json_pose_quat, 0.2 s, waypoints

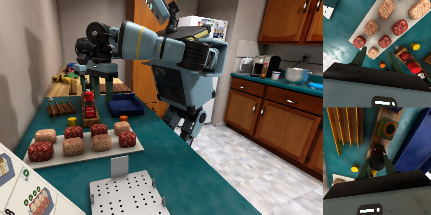R 527 -132 142, 0 -2 -100, -96 -28 0, 36. L 583 212 192, 0 -1 -100, 26 -97 1, 58. Base. Camera 826 826 378, -62 -72 -32, -77 63 7
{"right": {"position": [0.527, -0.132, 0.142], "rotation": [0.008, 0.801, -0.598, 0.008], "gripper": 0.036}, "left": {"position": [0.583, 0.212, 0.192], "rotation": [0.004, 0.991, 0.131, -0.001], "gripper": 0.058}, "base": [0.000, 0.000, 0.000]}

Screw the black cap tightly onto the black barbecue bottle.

{"right": {"position": [0.529, -0.130, 0.142], "rotation": [0.002, 0.824, -0.567, 0.013], "gripper": 0.048}, "left": {"position": [0.584, 0.213, 0.192], "rotation": [0.002, 0.992, 0.124, -0.001]}}
